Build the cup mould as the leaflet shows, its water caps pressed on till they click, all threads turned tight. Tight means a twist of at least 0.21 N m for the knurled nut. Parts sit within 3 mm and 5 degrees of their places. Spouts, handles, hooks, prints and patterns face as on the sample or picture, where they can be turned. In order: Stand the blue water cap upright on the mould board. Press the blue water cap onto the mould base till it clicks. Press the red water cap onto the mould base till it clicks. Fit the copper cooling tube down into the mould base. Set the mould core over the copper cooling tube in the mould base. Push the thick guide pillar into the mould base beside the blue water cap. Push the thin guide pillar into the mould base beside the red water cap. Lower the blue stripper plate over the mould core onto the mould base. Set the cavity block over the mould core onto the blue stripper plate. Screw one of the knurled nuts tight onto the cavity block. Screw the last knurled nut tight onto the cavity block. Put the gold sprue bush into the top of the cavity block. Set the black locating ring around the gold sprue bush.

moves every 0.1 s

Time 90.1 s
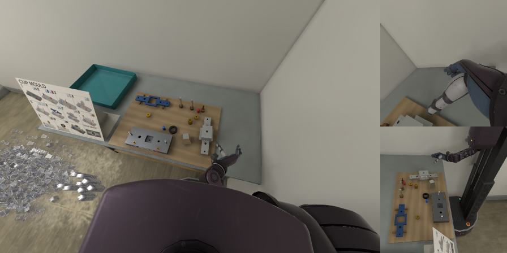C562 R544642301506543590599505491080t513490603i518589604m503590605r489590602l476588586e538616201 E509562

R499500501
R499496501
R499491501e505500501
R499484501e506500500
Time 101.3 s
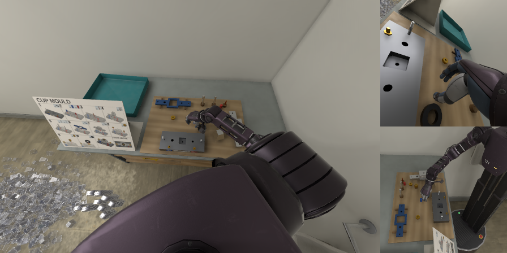C562 R503658340500600501417499556035t513515604i520563605m505563605r492534556l482533550e570609281 E472562

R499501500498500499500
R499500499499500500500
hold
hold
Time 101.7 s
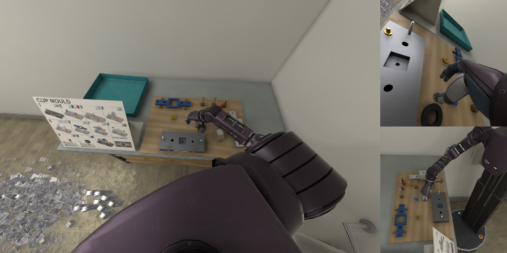C562 R503658340500600500417500556036t513515604i520563605m505563605r492534556l482533550e570609282 E472562

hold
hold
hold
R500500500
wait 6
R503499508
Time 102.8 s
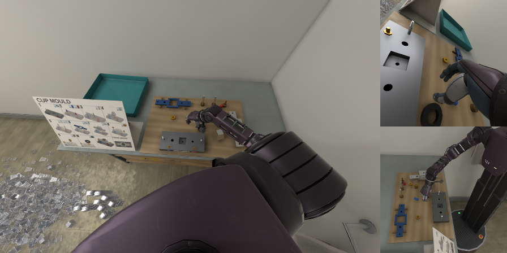C562 R503658340500600500417500556036t513515604i520563605m505563605r492534556l482533550e570609282 E472562

R507499518
R512499531
R514499538
R513499536
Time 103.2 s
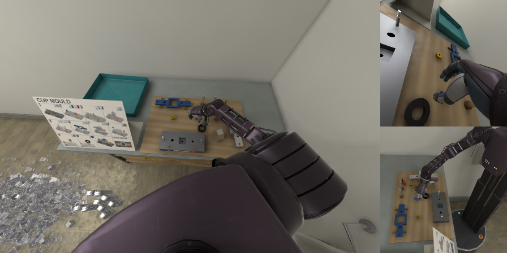C562 R507658350500600500417500556036t513515604i520563605m505563605r492534556l482533550e570606288 E472562

R510499527
R505499513
hold
hold
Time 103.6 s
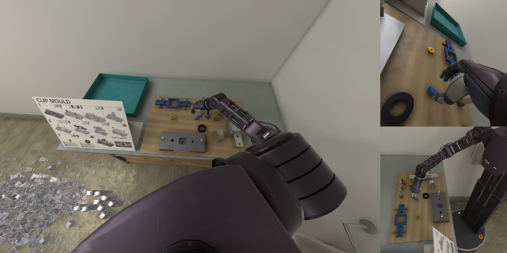C562 R510658357500600500417500556036t513515604i520563605m505563605r492534556l482533550e569604293 E472562

hold
hold
R499500500
hold
Re501505500
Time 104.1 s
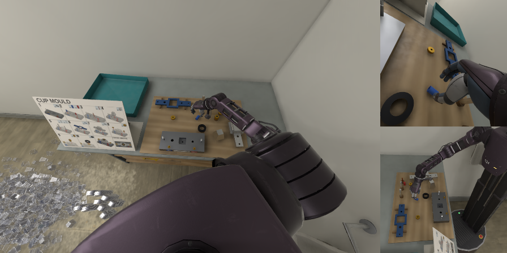C562 R510658357500600500417500556036t513515604i520563605m505563605r492534556l482533550e569604293 E472562

R499499499e503509500
Re505511501
Re506511502
Re506513503
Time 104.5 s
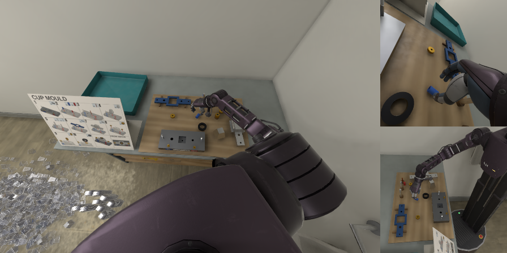C562 R510652357500600500417500556036t513515604i520563605m505563605r492534556l482533550e570602293 E472562

Re506515503
Re506515504
Re506515504
Re506514504
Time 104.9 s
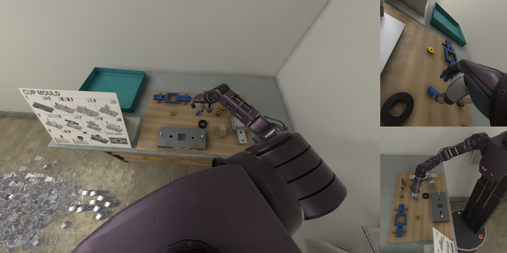C562 R510644357500600500417500556036t513515604i520563605m505563605r492534556l482533550e572601295 E472562

Re505514504
Re504512504
Re503510503
R500500499e503507502
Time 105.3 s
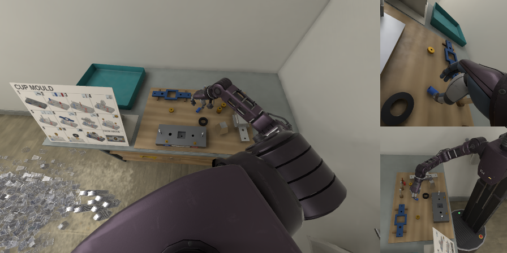C562 R510636357500600500417500556036t513515604i520563605m505563605r492534556l482533550e574598296 E472562

Re502505501
hold
R499500500
hold
hold
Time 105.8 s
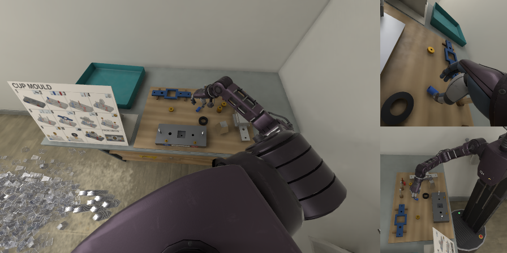C562 R510635357500600500417500556036t513515604i520563605m505563605r492534556l482533550e574598297 E472562

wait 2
Rt500497501i500505501m500496498
Rt500489502i498513502m499483488
Rt500484501i495518501m499477474
Rt501483499i496519498m500478462
